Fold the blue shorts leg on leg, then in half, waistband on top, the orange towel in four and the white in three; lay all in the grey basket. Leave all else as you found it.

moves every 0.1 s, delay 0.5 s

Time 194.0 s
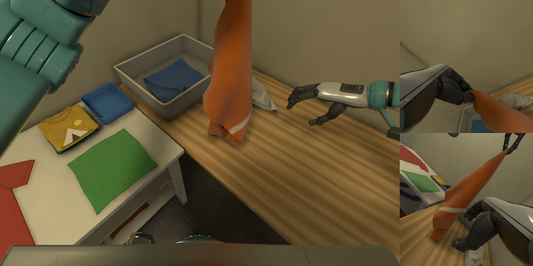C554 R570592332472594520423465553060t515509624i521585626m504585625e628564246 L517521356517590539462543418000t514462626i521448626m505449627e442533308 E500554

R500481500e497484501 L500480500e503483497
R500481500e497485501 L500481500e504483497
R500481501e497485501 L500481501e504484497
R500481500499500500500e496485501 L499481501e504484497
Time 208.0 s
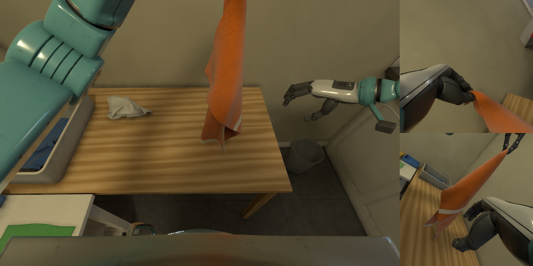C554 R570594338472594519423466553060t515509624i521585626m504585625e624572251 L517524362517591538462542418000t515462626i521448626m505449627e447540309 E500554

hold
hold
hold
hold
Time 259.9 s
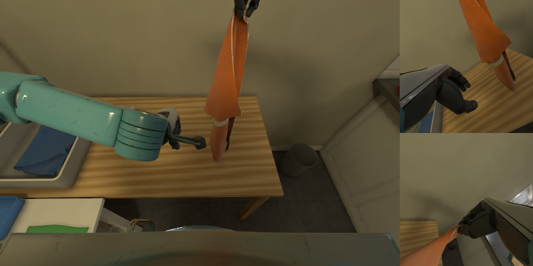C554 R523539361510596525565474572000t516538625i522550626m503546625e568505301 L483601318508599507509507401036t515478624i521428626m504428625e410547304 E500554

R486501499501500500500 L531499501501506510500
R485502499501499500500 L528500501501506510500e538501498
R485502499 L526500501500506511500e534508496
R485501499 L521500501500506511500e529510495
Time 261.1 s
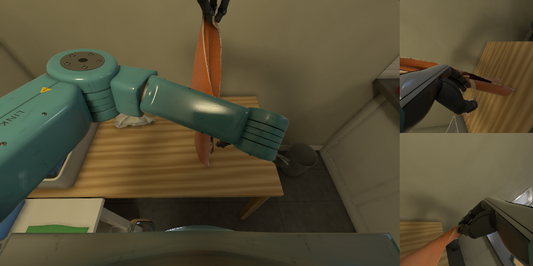C554 R505541360511596527563473572000t516538625i522550626m503546625e552503301 L514601320465593512479505402036t515478624i521428626m504428625e455548307 E500554

R491501499501499500500 L503497522503504504500e502503499
R492500499 L502498520503504505500e503501499
R493500500 L502498516503503505500e502500499
R496500500 L501499509502502503500e502502499
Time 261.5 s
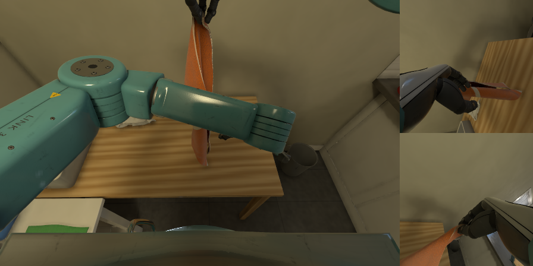C554 R500542360512595527563472573000t516538625i522550626m503546625e546504300 L516600327458589518474507404036t515478624i521428626m504428625e458550306 E500554

L501499504
L500500501
hold
R500499500
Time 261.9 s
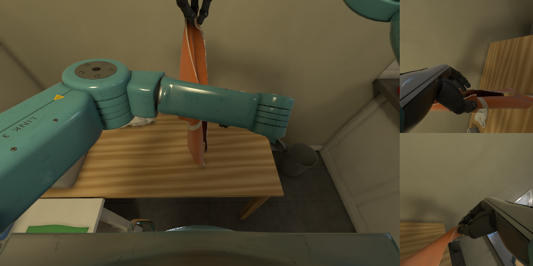C554 R496542359511595528562471573000t516538625i522550626m503546625e542505300 L517599337453585524468508406036t515478624i521428626m504428625e460551305 E500554

hold
hold
hold
hold
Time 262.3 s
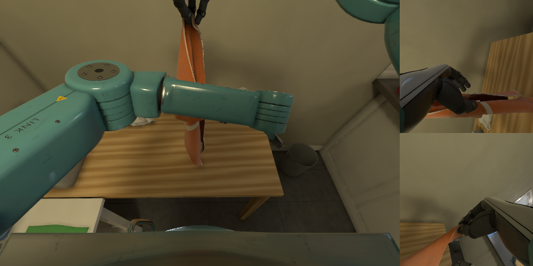C554 R495542359511595528562471573000t516538625i522550626m503546625e542505300 L518599339452584525466509406036t515478624i521428626m504428625e460551305 E500554

hold
hold
hold
hold
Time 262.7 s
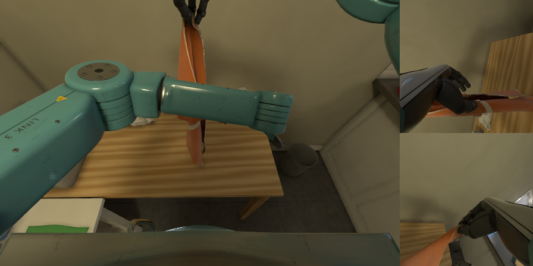C554 R495542359511595528562471573000t516538625i522550626m503546625e542505300 L518599338452584525466509406036t515478624i521428626m504428625e460551305 E500554

hold
hold
hold
hold
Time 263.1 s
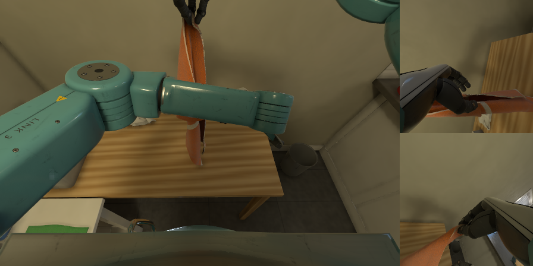C554 R495542359511595528562471573000t516538625i522550626m503546625e542505300 L518599338452584525466509406036t515478624i521428626m504428625e460551305 E500554

hold
hold
hold
hold
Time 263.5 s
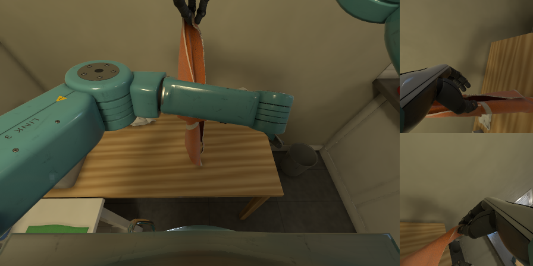C554 R495542359511595528562471573000t516538625i522550626m503546625e542505300 L518599338452584525466509406036t515478624i521428626m504428625e460551305 E500554

hold
hold
hold
hold
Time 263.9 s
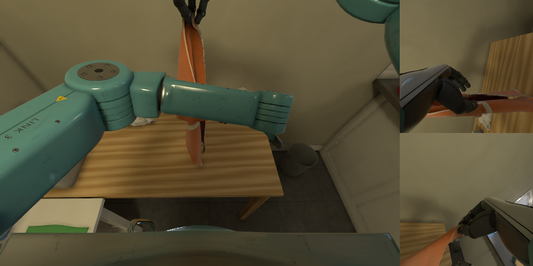C554 R495542359511595528562471573000t516538625i522550626m503546625e542505300 L518599338452584525466509406036t515478624i521428626m504428625e460551305 E500554

hold
hold
hold
hold
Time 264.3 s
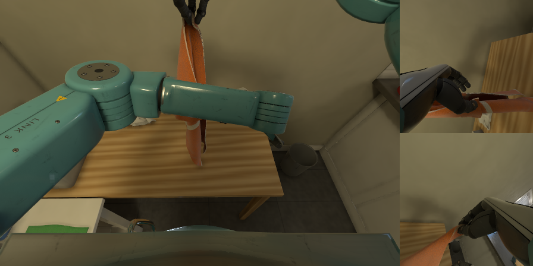C554 R495542359511595528562471573000t516538625i522550626m503546625e542505300 L518599338452584525466509406036t515478624i521428626m504428625e460551305 E500554

hold
hold
hold
hold
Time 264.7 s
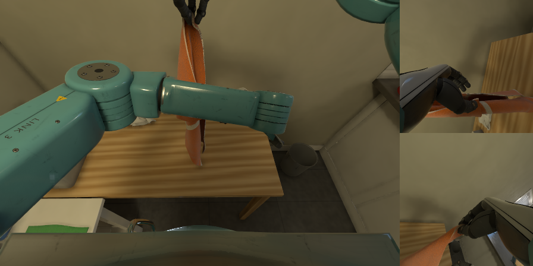C554 R495542359511595528562471573000t516538625i522550626m503546625e542505300 L518599338452584525466509406036t515478624i521428626m504428625e460551305 E500554

hold
hold
hold
hold
